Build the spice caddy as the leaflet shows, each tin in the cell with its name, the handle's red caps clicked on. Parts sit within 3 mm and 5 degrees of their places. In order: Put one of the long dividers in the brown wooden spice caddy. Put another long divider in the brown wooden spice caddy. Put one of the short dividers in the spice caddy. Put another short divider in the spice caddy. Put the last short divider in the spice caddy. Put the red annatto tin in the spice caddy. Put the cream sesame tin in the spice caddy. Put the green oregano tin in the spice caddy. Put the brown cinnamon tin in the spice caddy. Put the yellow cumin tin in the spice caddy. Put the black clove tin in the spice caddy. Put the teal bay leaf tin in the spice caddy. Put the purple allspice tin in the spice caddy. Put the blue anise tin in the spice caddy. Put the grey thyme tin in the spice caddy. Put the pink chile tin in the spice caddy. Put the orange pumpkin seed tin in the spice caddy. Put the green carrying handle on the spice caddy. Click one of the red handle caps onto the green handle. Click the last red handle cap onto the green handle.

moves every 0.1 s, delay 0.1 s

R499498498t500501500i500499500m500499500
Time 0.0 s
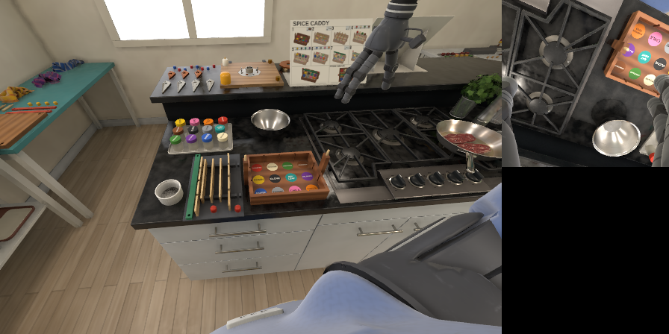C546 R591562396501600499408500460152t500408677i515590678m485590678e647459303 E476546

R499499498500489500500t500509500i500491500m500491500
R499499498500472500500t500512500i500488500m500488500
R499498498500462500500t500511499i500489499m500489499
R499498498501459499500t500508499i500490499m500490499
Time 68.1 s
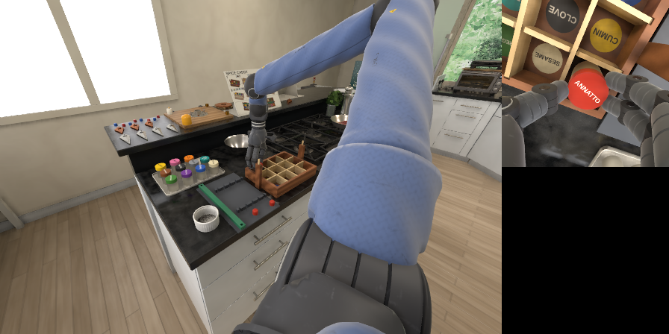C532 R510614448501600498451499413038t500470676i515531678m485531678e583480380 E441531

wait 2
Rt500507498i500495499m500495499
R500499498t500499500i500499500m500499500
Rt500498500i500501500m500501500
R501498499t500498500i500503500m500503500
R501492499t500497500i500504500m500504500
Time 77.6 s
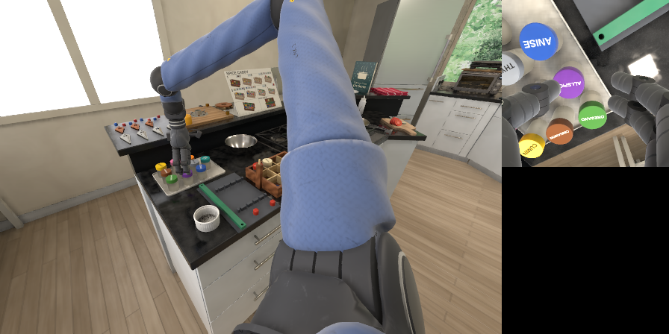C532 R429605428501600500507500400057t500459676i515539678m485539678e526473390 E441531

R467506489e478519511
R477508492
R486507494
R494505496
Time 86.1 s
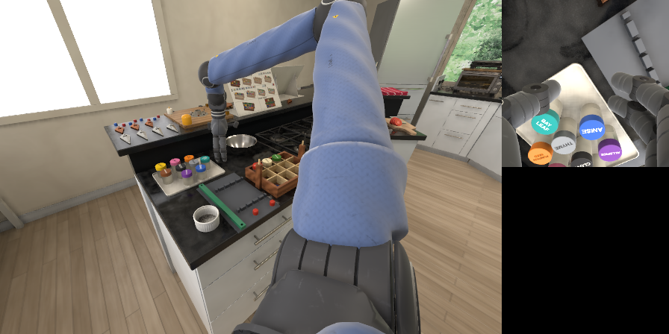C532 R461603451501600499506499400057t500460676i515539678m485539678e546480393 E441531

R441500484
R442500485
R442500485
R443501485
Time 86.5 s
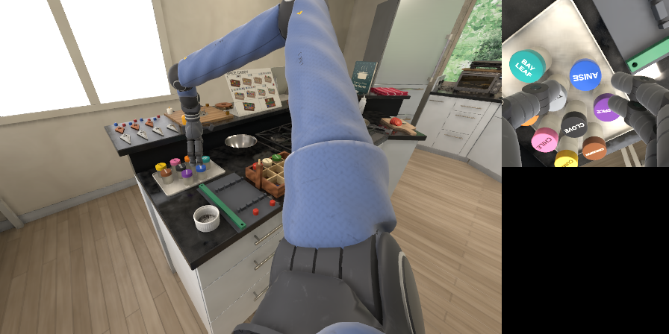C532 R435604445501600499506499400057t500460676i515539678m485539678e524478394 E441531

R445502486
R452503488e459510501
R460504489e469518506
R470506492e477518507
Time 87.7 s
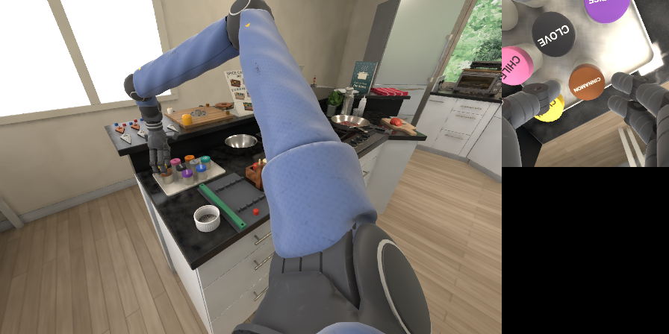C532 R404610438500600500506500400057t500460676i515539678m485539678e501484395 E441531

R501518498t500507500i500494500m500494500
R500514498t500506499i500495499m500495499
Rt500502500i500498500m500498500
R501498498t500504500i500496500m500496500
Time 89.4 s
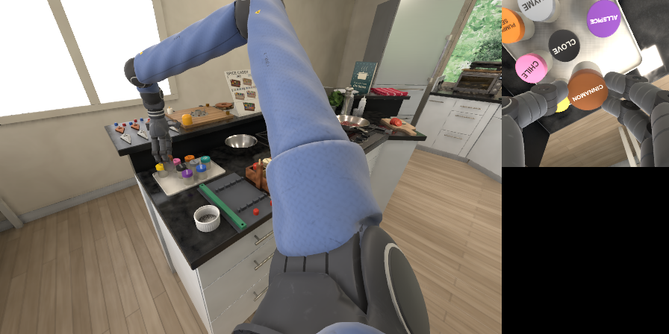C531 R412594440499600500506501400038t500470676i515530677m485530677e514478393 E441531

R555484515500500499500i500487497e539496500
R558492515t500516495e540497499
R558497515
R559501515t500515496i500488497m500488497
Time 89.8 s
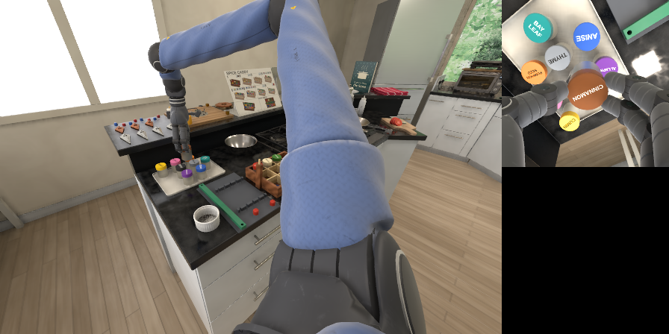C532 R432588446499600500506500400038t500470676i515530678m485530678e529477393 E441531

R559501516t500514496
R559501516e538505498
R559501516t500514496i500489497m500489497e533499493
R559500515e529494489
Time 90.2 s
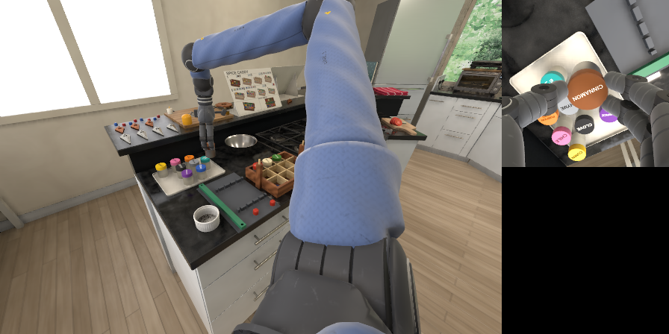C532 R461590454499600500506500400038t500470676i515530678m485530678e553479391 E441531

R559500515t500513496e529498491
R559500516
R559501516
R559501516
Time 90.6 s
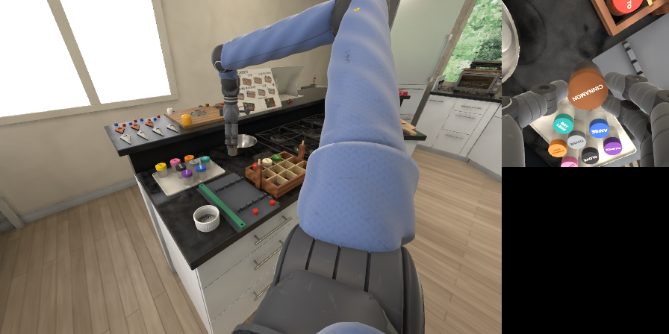C532 R486590461499600500506500400038t500469676i515530678m485530678e569480387 E441531

R559500516e519496490
R558499516e513490487
R558498515e514496490
R559501515
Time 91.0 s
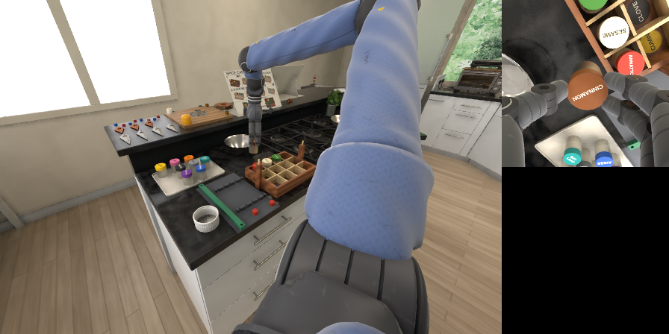C532 R511591468499600499506500400038t500469676i515530678m485530678e579478380 E441531

R558501516
R554502515
R546503512
R538505509
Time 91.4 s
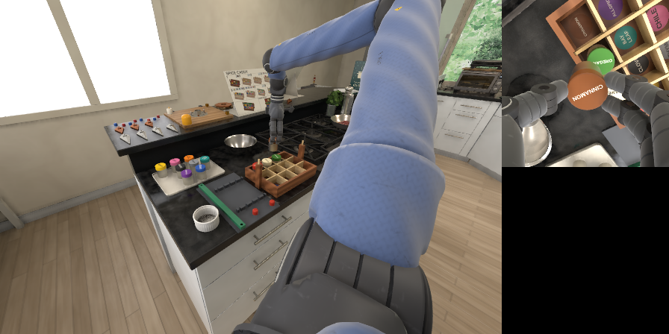C532 R535593475499600499506499400038t500469676i515530678m485530678e586479377 E441531

R528506506
R520507504
R511506502
R505505500
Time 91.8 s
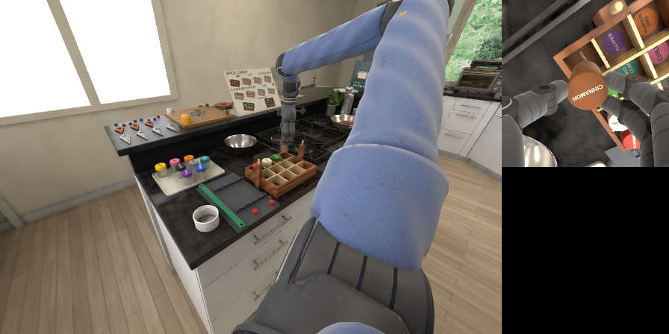C532 R546596478499600499506499400038t500469676i515530678m485530678e588481377 E441531

hold
hold
hold
hold
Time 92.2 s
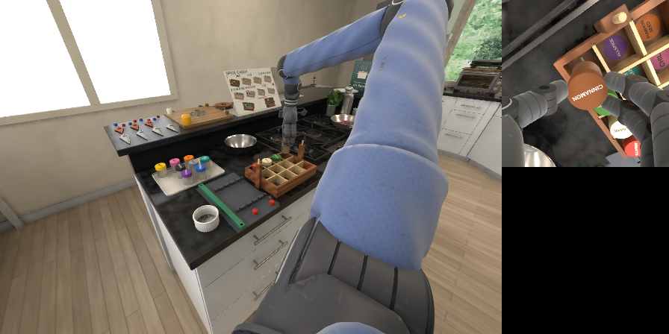C532 R547598478499600500506500400038t500469676i515530678m485530678e589482377 E441531

R499506499500500499500
R499514499
R499523499
R500527498
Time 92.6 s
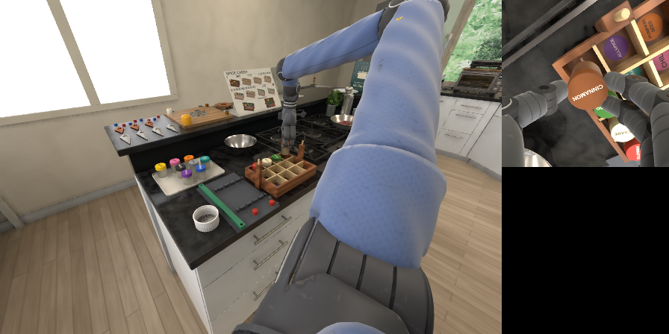C532 R547602479500600499506499400038t500469676i515530678m485530678e589485380 E441531

R501525498
R501518498500500500500
R500511498
R500506498
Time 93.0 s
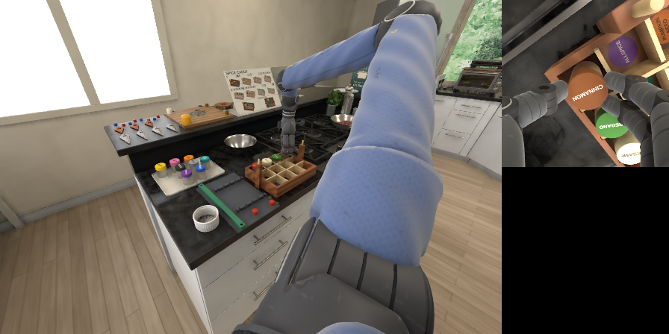C532 R547612478500600499506499400038t500469676i515530678m485530678e590489382 E441531

hold
R500499498
hold
hold
R501499499t500510497i500491498m500492498
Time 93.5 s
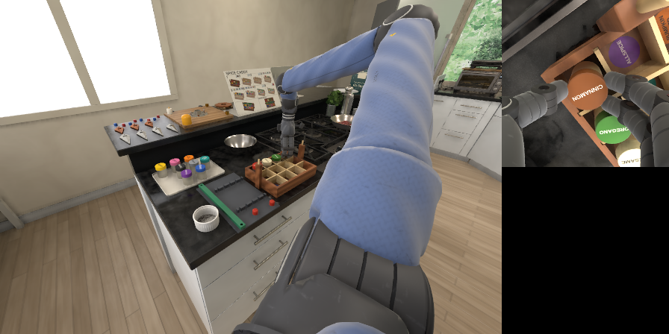C532 R547614479500600499506499400038t500469676i515530678m485530678e590490382 E441531

R501498499t500503499i500497499m500497499
Rt500499500i500501500m500501500
R500497499t500498500i500502500m500502500
R500489498t500497500i500503500m500503500
R499481498t500496500i500504500m500504500
R491473496t500493500i500507500m500507500
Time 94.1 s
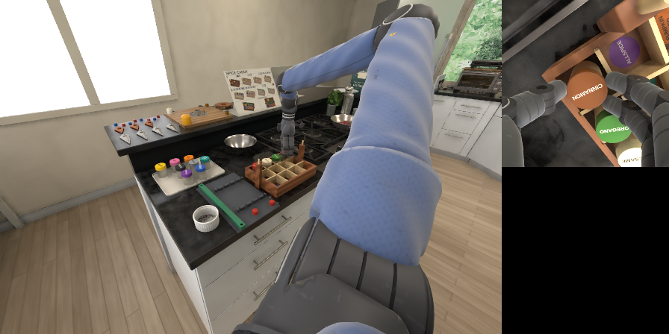C532 R547612478501600499506499400044t500466676i515533678m485533678e590488381 E441531

R480471494
R464476492
R451485490
R442494488
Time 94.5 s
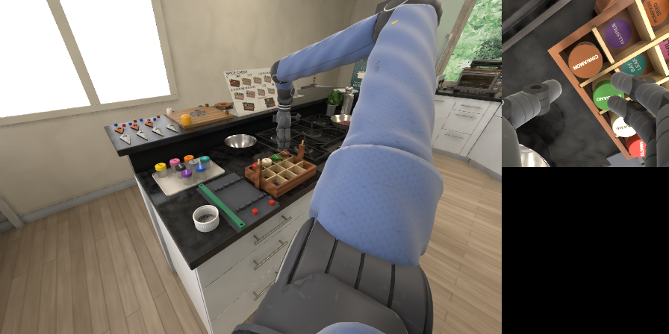C532 R535601477501600499506499400057t500460676i515539678m485539678e583483382 E441531

R438498487
R437500486500499501500
R437500486
R438500486
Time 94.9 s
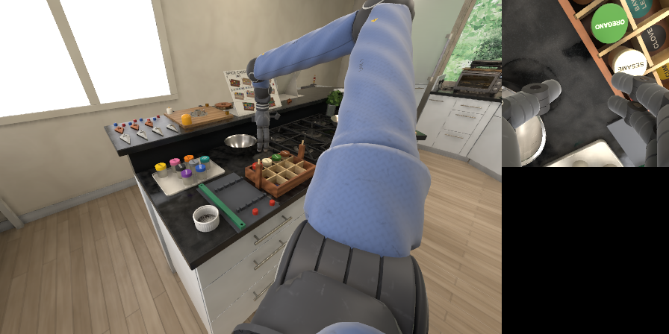C532 R509601472501600499507499400057t500460676i515539678m485539678e571483387 E441531

R438501486500499501500
R437501486
R437500487
R438500487500499502500
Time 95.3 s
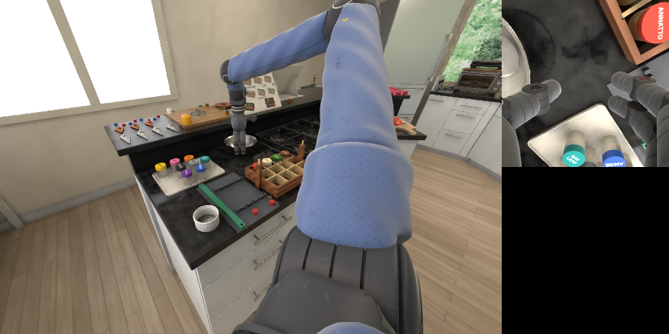C532 R485602467502600500508499400057t500460676i515539678m485539678e558482391 E441531

R438500486
R438500486500499501500
R437500487
R437500487
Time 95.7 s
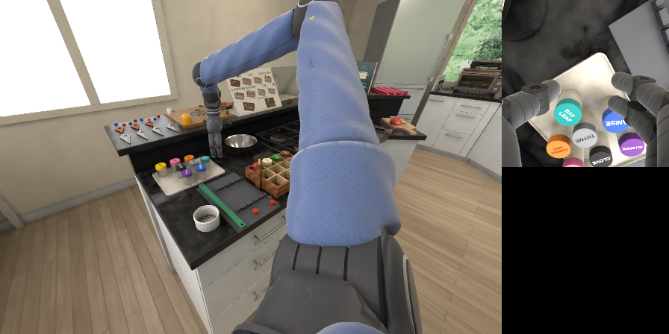C532 R457603462501600499509499400057t500460676i515539678m485539678e538480394 E441531

R438500487501499502500
R438500488
R438500487500499501500
R439501487500499501500
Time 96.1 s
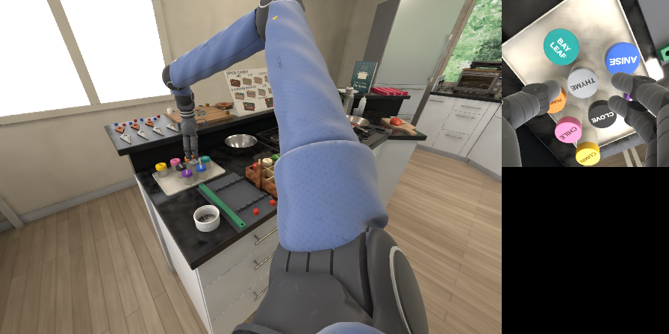C532 R426605457501600500510500401057t500460676i515539678m485539678e509481394 E441531

R442502488
R449503490e457518501
R457504491e465523504
R468506493e472520503
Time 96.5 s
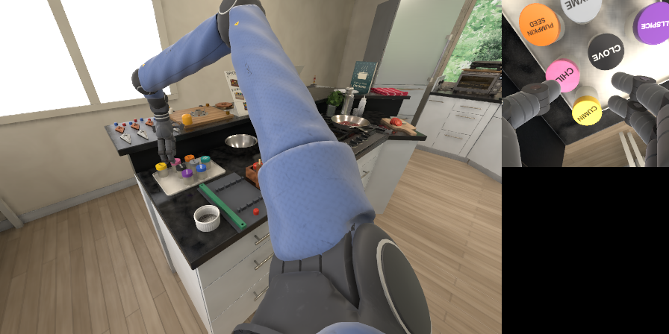C532 R405606453501600500511500401057t500460676i515539678m485539678e494484393 E441531

R477507494e477515501
R487506496
R495504498
R499501498
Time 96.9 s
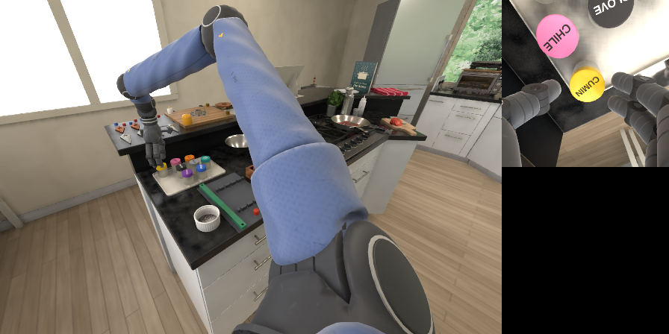C532 R394610451501600500511500401057t500460676i515539678m485539678e485489393 E441531

hold
hold
hold
R501508498500499500500t500507500i500492500m500492500
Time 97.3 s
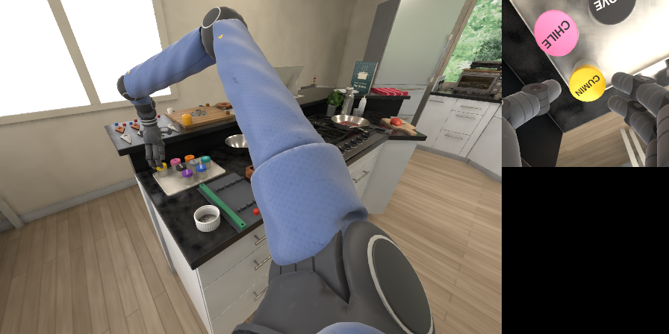C532 R393611451500600500511500401057t500460676i515539678m485539678e485489393 E441531

R501516498t500502500i500498500m500498500
R501513498t500510499i500492499m500492499
Rt500504500i500495500m500496500
hold
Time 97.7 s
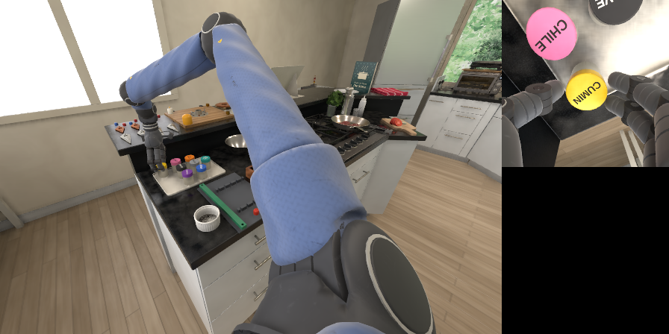C532 R394616451501600500512500401048t500464676i515535678m485535678e485492394 E441531

Rt500498501i500496501m500501501
Rt500510498i500494499m500494499
Rt500520494i500487496m500486496
Rt500526490i500483494m500481494
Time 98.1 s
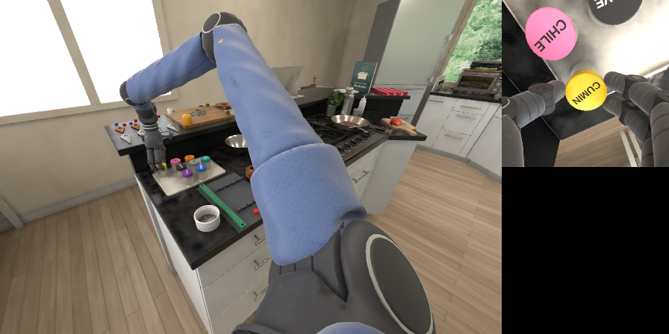C532 R394616451500600500512500401040t500469676i515530678m485531678e485492394 E441531

R500497499t500521492i500485495m500484495
R500490499t500520494i500484496m500483496
R501482498t500518495i500485496m500484496
R503472498
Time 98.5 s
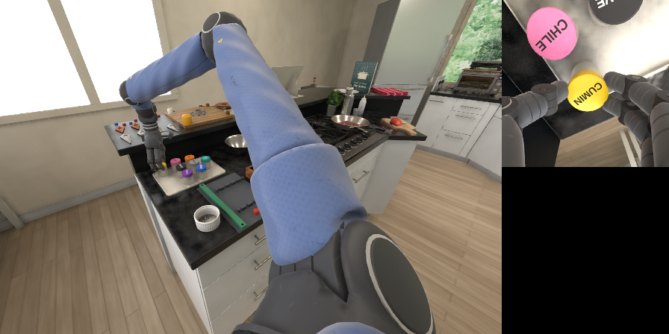C532 R394615451500600500512500401037t500470675i515530678m485531678e485491394 E441531

R506465498t500517495i500487496m500486496
R512457497501498500500t500516495m500487497e510485495
R520454496501495500500t500515496i500488497e520488499
R533455495500492500500i500489497m500488497e530486500
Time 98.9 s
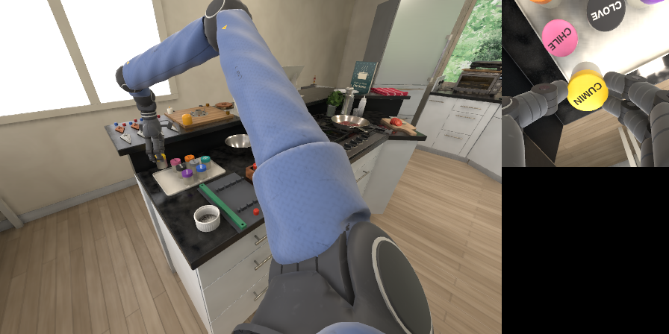C532 R397598450500600501514501401038t500470676i515530678m485531678e494482391 E441531

R544461494499489499500t500514496e537482498
R552470492500487499500i500490497m500489497e543482498
R556479491500486499500t500513496e548486498
R559485491500484499500e550490498
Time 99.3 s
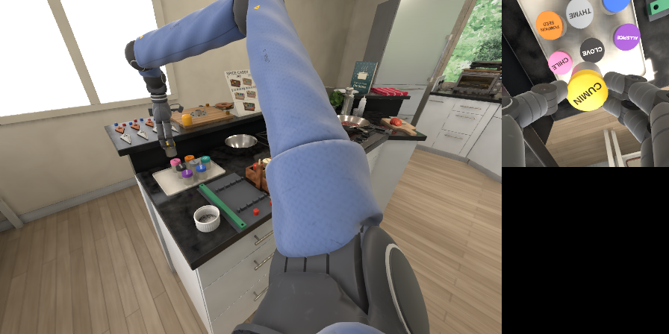C532 R417584448499600501531501405038t500470676i515530678m485531678e515474390 E441531

R559487492500483499500m500490498e549493497
R555489492499484499500
R550490492499485499500e537491491
R550490492500484498500
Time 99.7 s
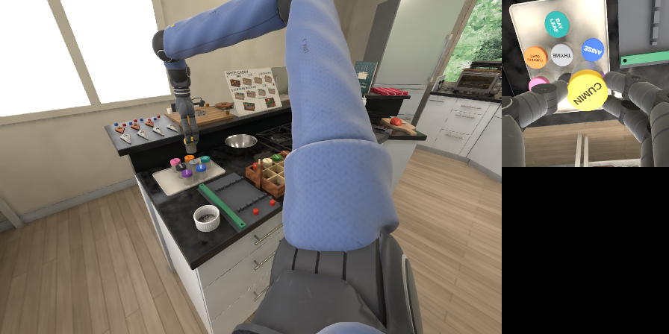C532 R440579445499600500553501415038t500470676i515530678m485531678e538469387 E441531

R555489491500482498500
R559488492500482499500i500491498
R559488492500482499500t500512497
R558489492500482499500
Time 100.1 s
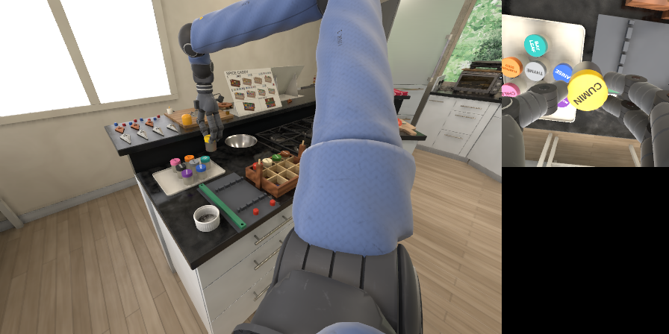C532 R464575442499600500573501432038t500470676i515530678m485531678e560467380 E441531

R556488492500483498500e538492479
R557488492500484498500e536490476
R558489491500484498500e538493475
R560494491500485499500e539498477
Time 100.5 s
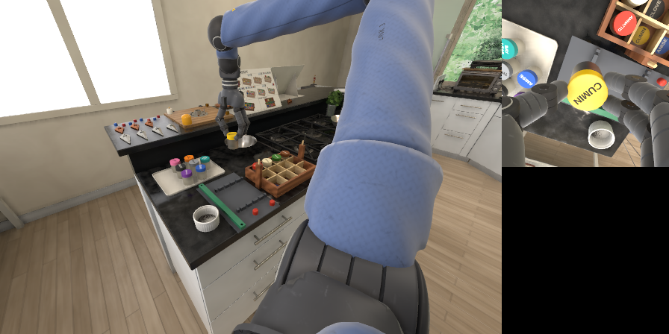C532 R489571438500600500588501453038t500470676i515530678m485531678e579464369 E441531

R560505492500486499500t500511497i500492498m500491498
R554518493500488499500
R541532494500490498500
R528540496500493498500
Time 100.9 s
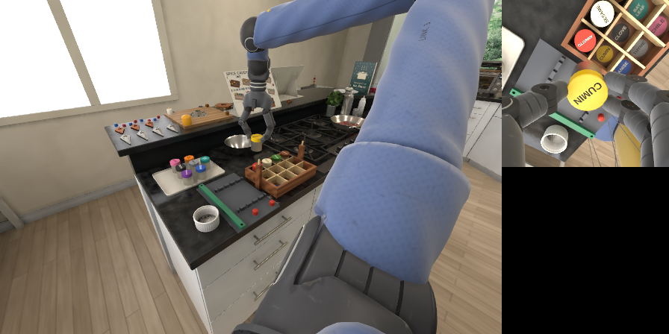C531 R510574436499600500595501469038t500470676i515530678m485531678e592467363 E441531

R516540497
R509535497
R504527497
R502518498
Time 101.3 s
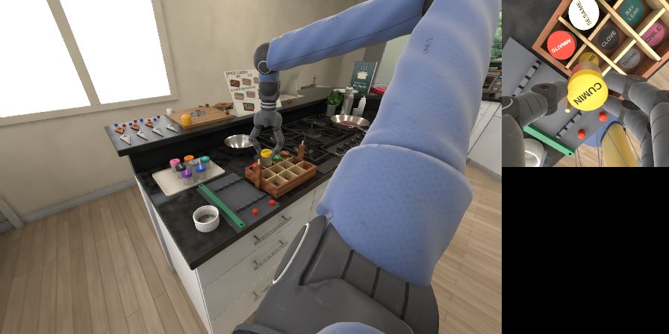C532 R519592435501600500597499476038t500470676i515530678m485531678e598474365 E441531

R501510498
R500504498t500508498i500494499m500494499
Rt500507498
hold
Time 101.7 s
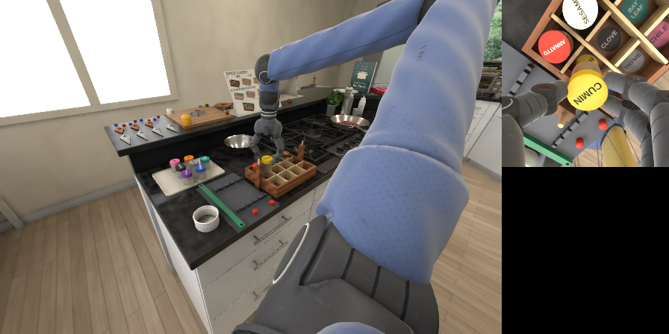C532 R519598435501600500597499475039t500469676i515530678m485531678e599477367 E441531

Ri500494498
hold
R501502499
R501509500498500500500
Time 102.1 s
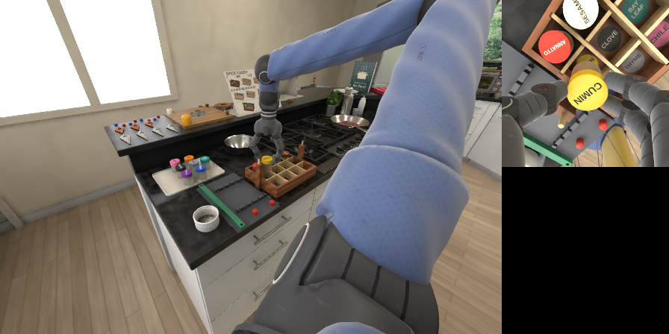C532 R519598435501600500597499475039t500469676i515530678m485531678e599477367 E441531

R501517501
R501524500
R501526499t500508497i500493498m500493498
R501523498500500500500t500510497i500492498m500492498
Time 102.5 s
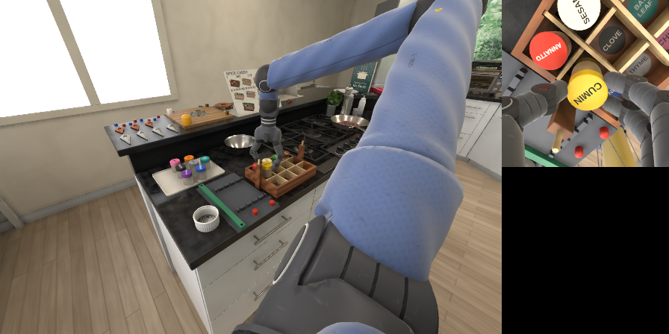C532 R519607435501600498597498475039t500469676i515530678m485531678e598481371 E441531

R500517498t500511497i500491498m500491498
R500510498t500514496i500489497m500489497
R500505498
hold
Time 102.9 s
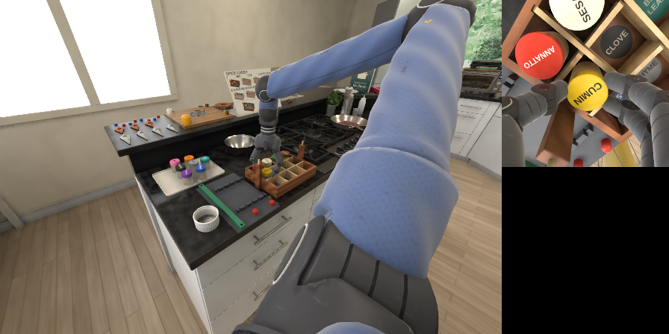C532 R519615435501600497597498476038t500470676i515530678m485531678e599486374 E441531

hold
Rt500509498i500494499m500494499
R500499498t500501500i500499500m500499500
Rt500499500i500501500m500501500
R500497498t500498500i500502500m500502500
R500491498t500497500i500503500m500503500
R500482499t500494500i500506500m500506500
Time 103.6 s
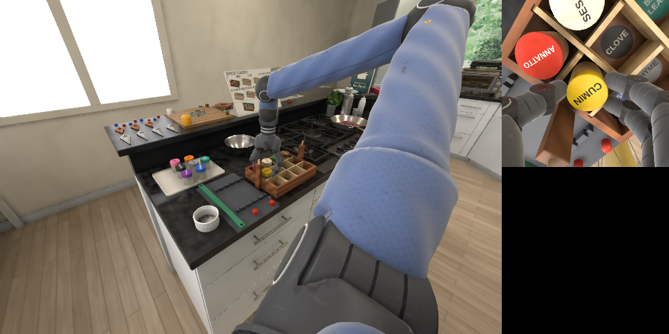C532 R519614435501600497597498476043t500467676i515532678m485533678e598485373 E441531

R500472498t500492500i500507500m500506500
R499465498t500494500
R494456500500501500500
R488451501500503499500
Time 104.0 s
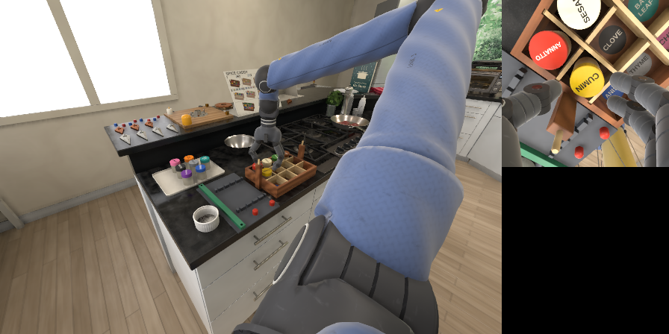C532 R519604435501600498597498475056t500460676i515538678m485539678e598480370 E441531

R474453503500508499500
R461461504499515500500
R452478505499520500500
R447495506500522500500
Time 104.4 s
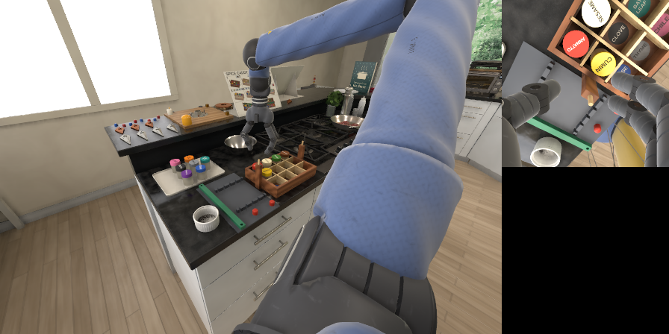C531 R508585437501600498593498463057t500459676i515539678m485539678e590472370 E441531

R447506506500524500500
R449511505500525501500
R450513504501526501500e462509523
R450513504501527501500e457504519
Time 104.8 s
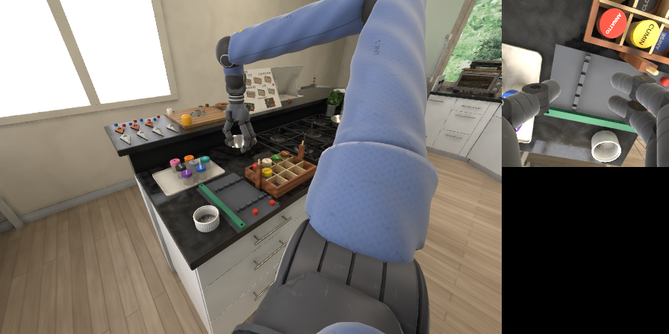C532 R483587440501600497571497430057t500459676i515539678m485539678e569474383 E441531

R448513504501527501500
R448514505501528501500
R448514507501529501500
R447515506501528501500
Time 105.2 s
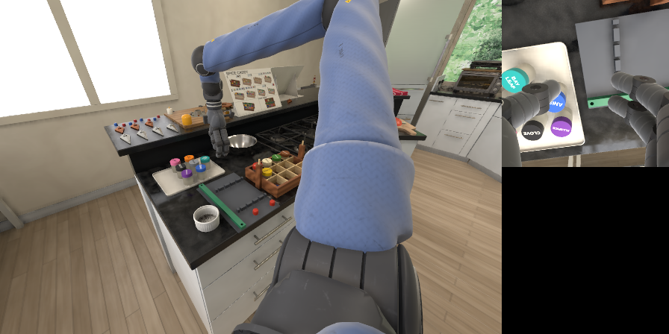C532 R463592443501600498541497409057t500459676i515539678m485539678e554475388 E441531

R445515505501527502500
R445515506501526502500
R447515506501524501500
R452516505501519501500
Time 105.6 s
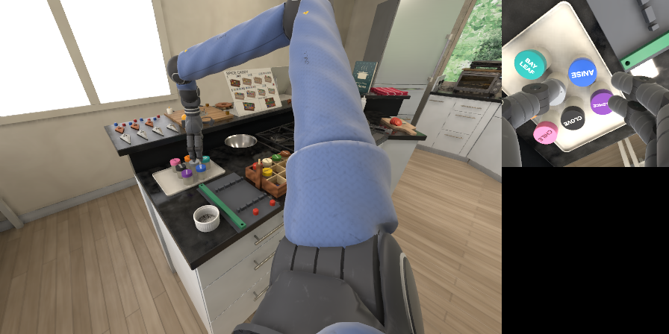C532 R437600446501600498497498400057t500459676i515539678m485539678e526481395 E441531

R459516504501514501500
R470514503501510501500
R478513502501507502500
R488510501
